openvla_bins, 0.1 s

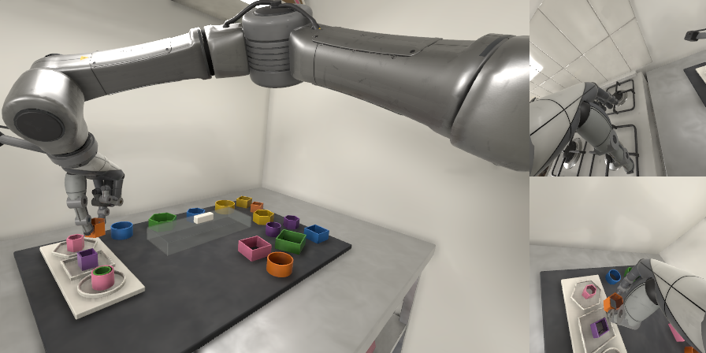R -316 84 515, -8 97 22, 3 -22 98, 15, tips 15 28 134, 17 71 135, 7 47 69, -11 45 61. L -367 4 128, -9 97 23, 95 15 -27, 104, tips 9 10 133, 25 -112 135, 7 -113 135, -11 -113 131. Base. Camera 320, 9 -97 -23

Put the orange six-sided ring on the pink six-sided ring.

117 128 132 127 137 130 1 128 128 128 128 128 128 128 128 128 128 128 128 128 128 128 128 128 128 255 128 128 128 128 128 128 128 128 128 128 128 128 128 128 128
